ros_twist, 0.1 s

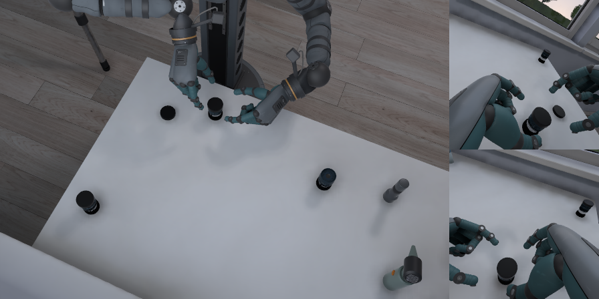R 333 139 98, -3 44 -90, 100 7 0, 45, tips 15 6 124, 15 87 125, 6 44 74, -10 40 66, -21 39 59. L 324 214 71, 10 -89 -45, -99 -11 0, 44, tips 15 -6 125, 15 -87 125, 6 -44 74, -10 -40 66, -21 -39 60. Camera 873 413 1105, -38 -15 -91, -40 92 1

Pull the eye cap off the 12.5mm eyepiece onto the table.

right_twist: {linear: {x: 0.001, y: 0.018, z: -0.027}, angular: {x: 0.00, y: 0.00, z: 0.00}}
right_gripper: {position: 0.043}
right_thumb: {thumb_x: 0.000, thumb_y: 0.015, thumb_z: -0.001}
right_index: {index_x: 0.000, index_y: -0.016, index_z: 0.000}
right_middle: {middle_x: 0.000, middle_y: 0.000, middle_z: 0.000}
right_ring: {ring_x: 0.000, ring_y: 0.000, ring_z: 0.000}
right_little: {little_x: 0.000, little_y: 0.000, little_z: 0.000}
left_twist: {linear: {x: 0.007, y: -0.023, z: -0.033}, angular: {x: 0.00, y: 0.00, z: 0.00}}
left_gripper: {position: 0.044}
left_thumb: {thumb_x: -0.001, thumb_y: -0.015, thumb_z: 0.000}
left_index: {index_x: 0.005, index_y: 0.011, index_z: 0.000}
left_middle: {middle_x: 0.000, middle_y: 0.000, middle_z: 0.000}
left_ring: {ring_x: 0.000, ring_y: 0.000, ring_z: 0.000}
left_little: {little_x: 0.000, little_y: 0.000, little_z: 0.000}
